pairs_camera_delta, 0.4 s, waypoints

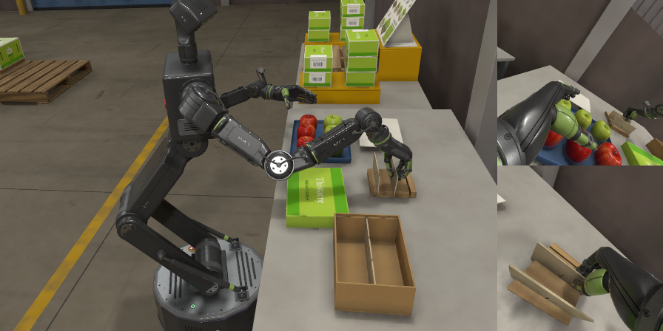R 468 24 1461, 4 86 51, 100 -1 -6, 1, tips 15 37 125, 21 54 126, 4 53 126, -13 54 122, -28 53 110. L 210 -255 1819, 42 61 -67, -90 38 -22, 96, tips 15 12 123, 21 -106 124, 4 -106 125, -13 -107 122, -28 -104 102. Base. Camera 1693, -5 -86 -50

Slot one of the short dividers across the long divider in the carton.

R: position x=-2 y=-30 z=-17 rotation rx=+0.0 ry=+0.1 rz=-0.4 grip=-1 thumb thumb_x=+2 thumb_y=+18 thumb_z=-7 index index_x=-1 index_y=-8 index_z=-4 middle middle_x=+0 middle_y=-3 middle_z=-2 ring ring_x=+1 ring_y=-7 ring_z=-1 little little_x=+1 little_y=-1 little_z=+0 | L: position x=+0 y=+0 z=+0 | base forward=+0 left=+0 turn_left=+0.0
